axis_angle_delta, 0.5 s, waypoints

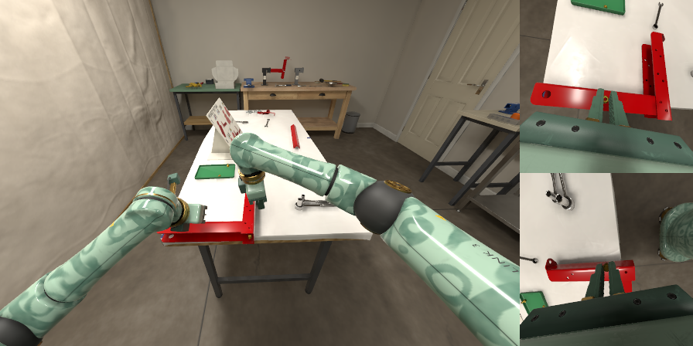R 569 -2 141, 15 -16 -98, -99 -11 -13, 10. L 545 193 112, 62 -9 -78, -9 -99 3, 11. Base. Head 0 35. Camera 178 1 532, 82 0 -57, 0 -100 0

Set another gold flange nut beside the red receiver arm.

right position: -1.3 5.4 -2.8; rotation: 0.32 0.26 -0.91 27.2; gripper: 0.0
left position: 0.0 0.0 0.0; rotation: -0.75 -0.36 -0.55 0.1; gripper: 0.0
base: 0.0 0.0 0.0
